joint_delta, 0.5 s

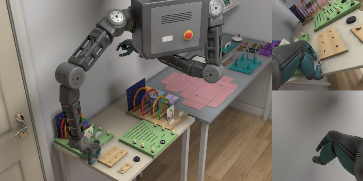R joints -20 3 -42 120 -9 -15 13, 377 131 403, 51 60 -61, 62 24 75, 11, tips 15 29 124, 15 65 126, 6 44 74, -10 40 66. L joints -50 54 -34 72 20 33 -2, -41 424 6, 0 0 -100, -73 69 0, 17, tips 17 -24 107, 17 -70 107, 6 -43 74, -10 -41 65. Torso joints 711. Base. Camera -1454 685 1244, 82 -29 -50, -35 -94 -3

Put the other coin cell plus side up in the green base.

R500500500500500500500501t500500500i500500500m500500500r500500499 L527481483471486503508500t500500500i500500500m500500499r500500499 B500500500
